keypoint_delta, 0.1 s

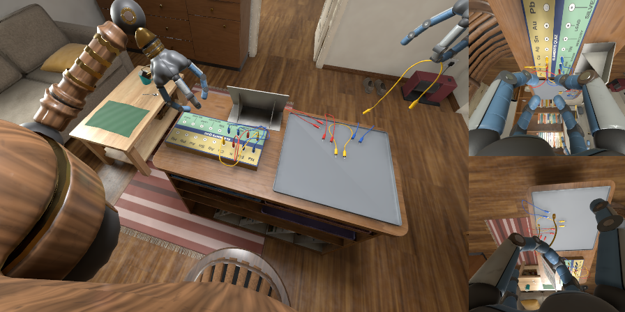R 594 325 548, -5 100 3, -91 -3 -41, 0, tips 0 -7 166, 116 0 177, 0 7 163, -115 0 177. L -140 471 545, 49 86 -16, -36 37 86, 50, tips 0 35 179, 35 0 178, 0 -35 179, -35 0 179. Base. Camera 722, 0 83 55, 100 0 0

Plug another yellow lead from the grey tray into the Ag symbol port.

R476456493496500498495499500t500508493i500500500m500491493r500500500 L500500500501499496498502503i500500500m500500500r500500500 B500500500
